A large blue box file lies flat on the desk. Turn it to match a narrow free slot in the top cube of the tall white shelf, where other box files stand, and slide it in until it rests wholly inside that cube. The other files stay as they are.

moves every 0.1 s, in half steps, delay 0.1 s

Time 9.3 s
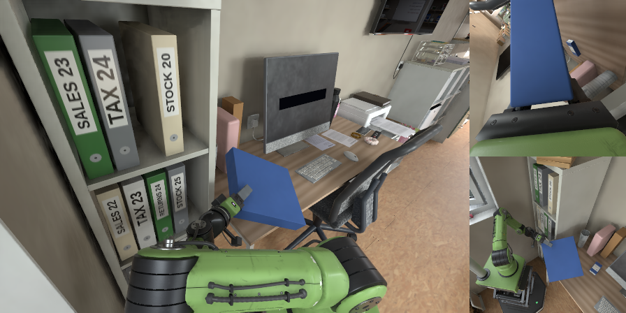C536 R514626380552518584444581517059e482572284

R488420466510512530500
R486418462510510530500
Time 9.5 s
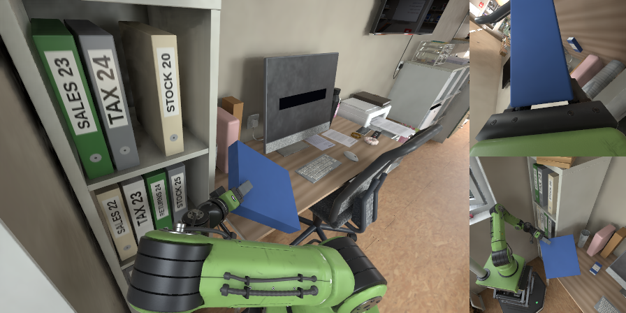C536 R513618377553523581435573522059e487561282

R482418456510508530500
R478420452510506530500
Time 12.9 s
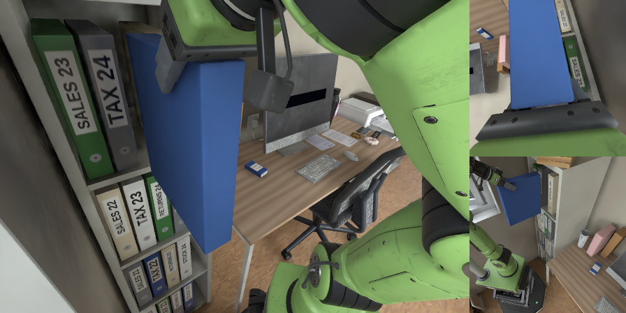C536 R484521321458569558419500441059e545524271

R504492502
hold
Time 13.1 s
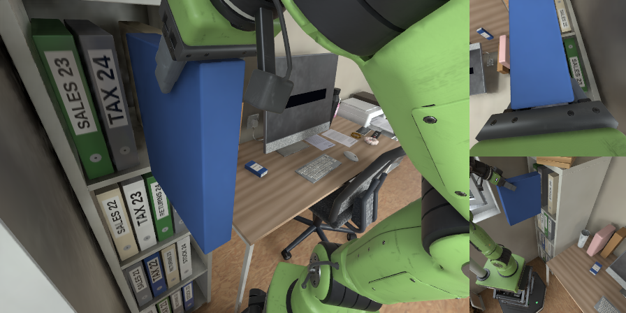C536 R484521321458569558419500441059e545524271

hold
hold
R500494506
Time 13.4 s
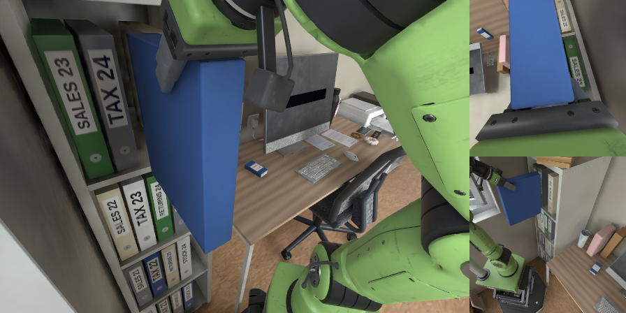C536 R484521321458569558419500441059e545524271

R498494510504500504500
R492492516506500504500
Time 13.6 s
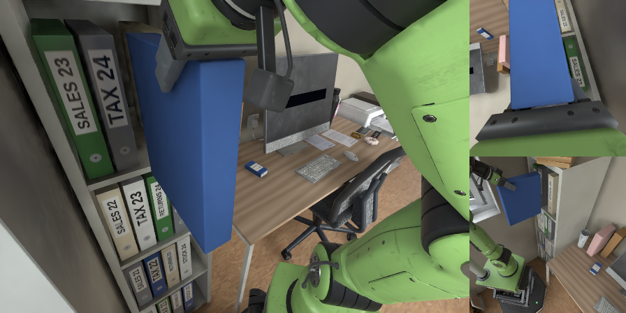C536 R483521321458569558419500441059e545524272

R488492522506500504500
R482492530
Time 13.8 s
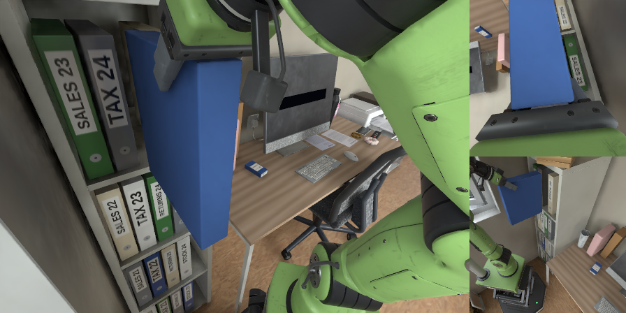C536 R482521323457568559419500441059e545523272

R478494536504500504500
R476494542
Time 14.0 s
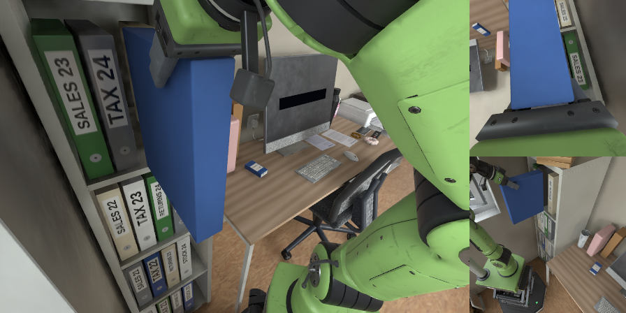C536 R480521326456567560419500441059e544523274

R474494544
R470494550
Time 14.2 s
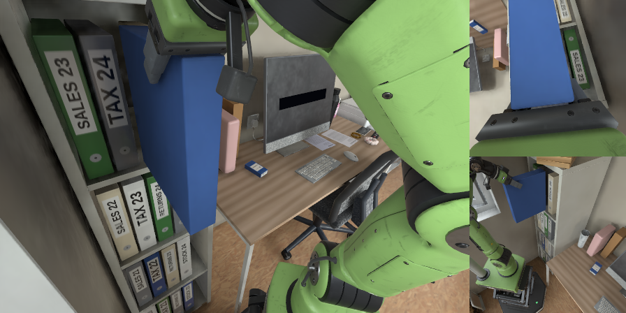C536 R477521330456566561419499441059e543522277

R466494554
R464494558
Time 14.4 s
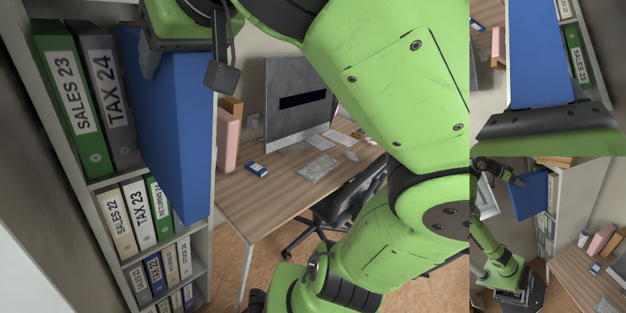C536 R474521335456567560419499441059e541522281

R464496560
R464498558
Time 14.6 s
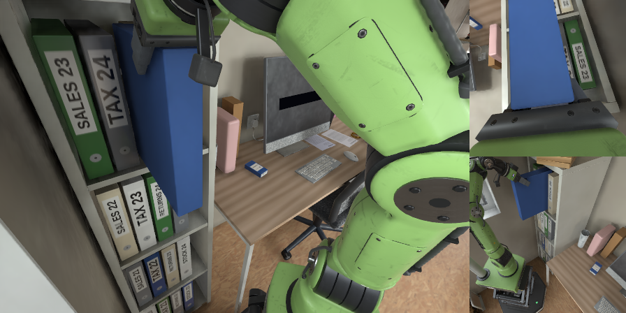C536 R469522340456567560419499441059e538521284

R468498552
R472498546
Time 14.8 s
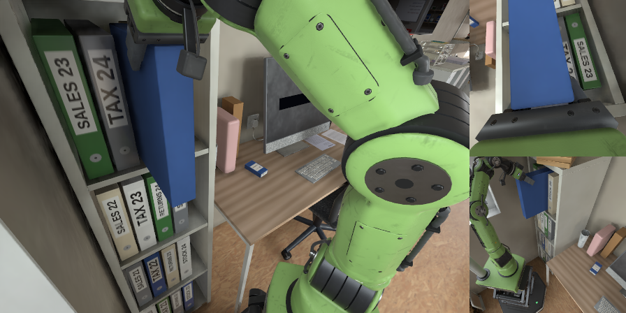C536 R465522347456567560419499441059e535521288

R476500540
R480500534
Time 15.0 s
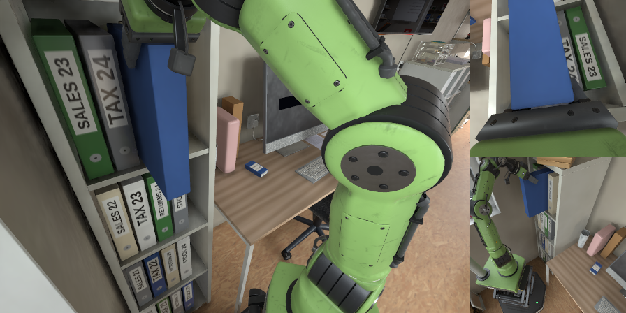C536 R461523351456567560419499441059e533522292

R484500530
R488500524
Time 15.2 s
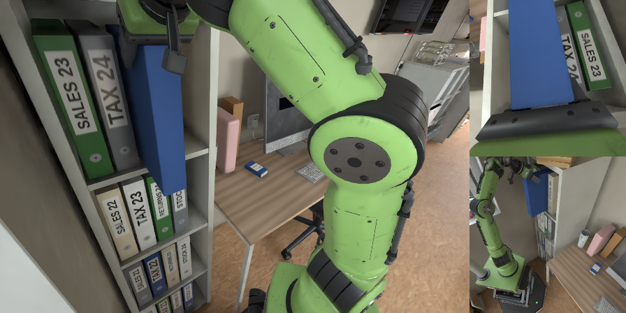C536 R459524355456567560419499441059e531522294

R492498518
R496496510
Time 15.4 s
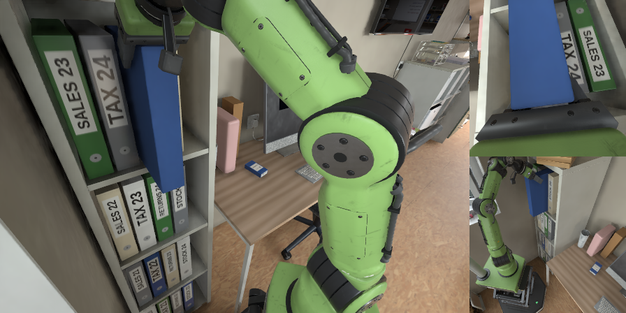C536 R457525358456567560419499441059e529523296

R498498508500500500514
hold
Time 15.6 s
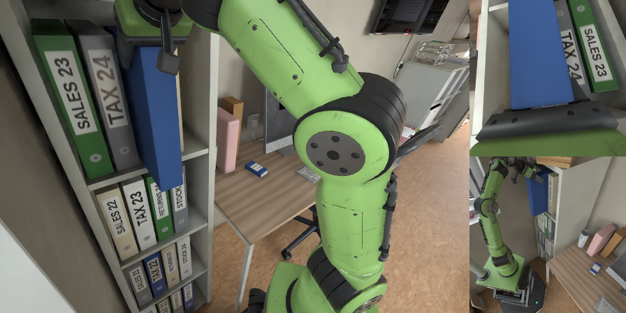C536 R456525359456567560419499441059e528523298

hold
R502498502502500500500
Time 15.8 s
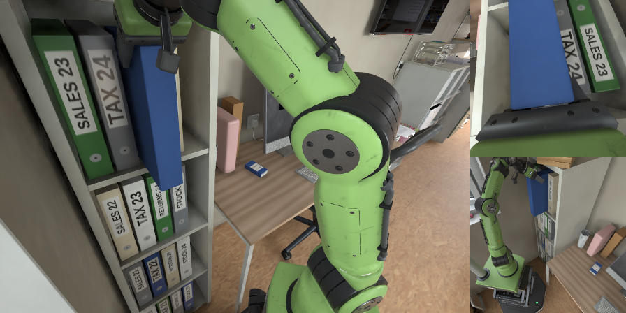C536 R456525359456567560419499441059e528523298

R502498502
hold
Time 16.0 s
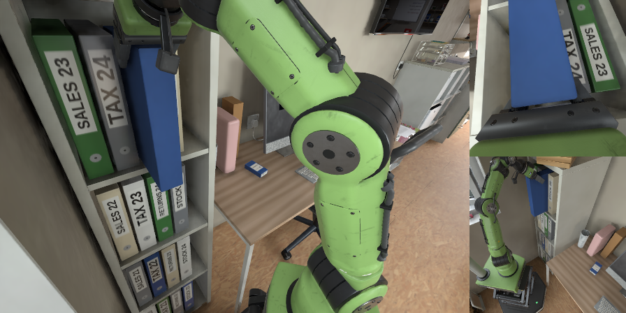C536 R456525359456566560419500441073e528523298

hold
hold
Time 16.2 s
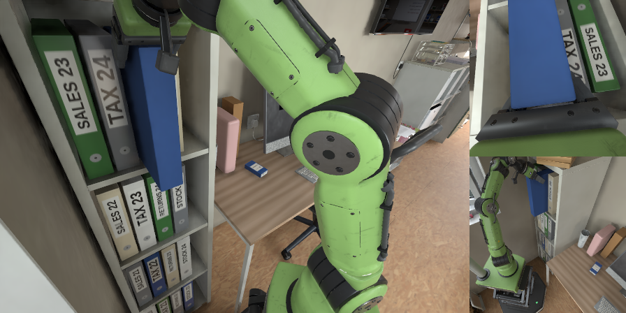C536 R456525359456566561419500441073e528523297

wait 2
R504500500
hold
R504498500
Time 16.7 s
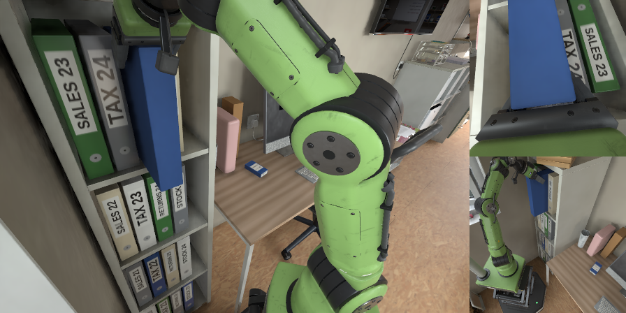C536 R456525359456566561419500441073e528523297

hold
hold
R508494496
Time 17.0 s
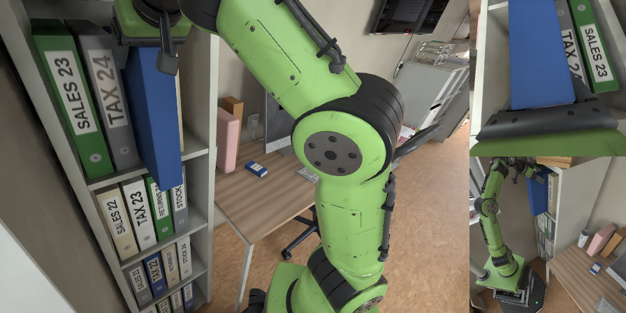C536 R456525359456566561419500441073e528523297

R512492488
R522488474
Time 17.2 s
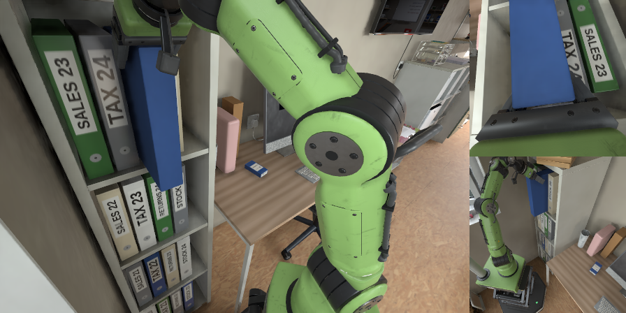C536 R457525358456566560419500441073e528523297

R530488462
R540492448
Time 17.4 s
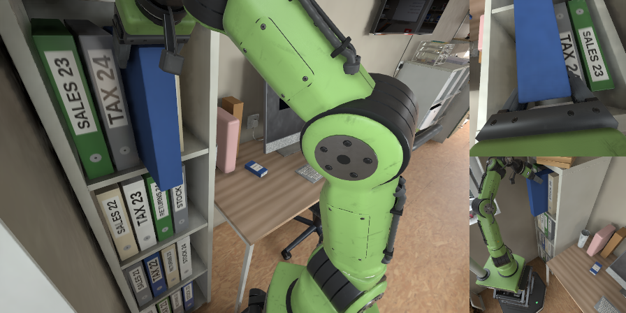C536 R459524355456566560419500441073e530523295

R546502438
R548522436
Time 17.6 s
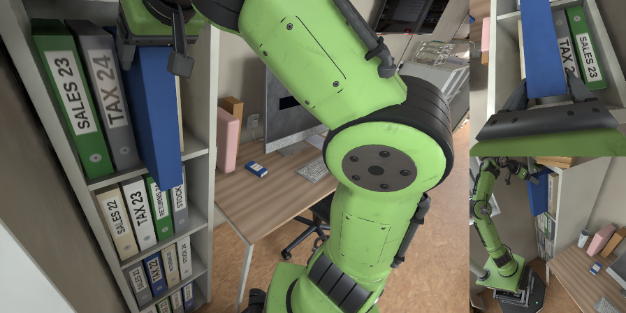C536 R463523349456566560419500441073e533522291

R546540442500500500460
R540558454498502500460e556488516
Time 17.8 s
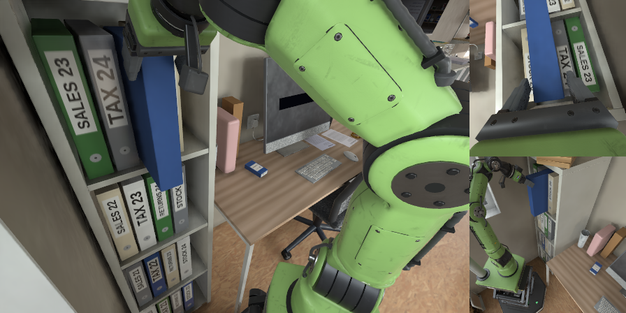C536 R467526342455566560419499441073e539521286

R532566466498502498460e540488554
R524554482
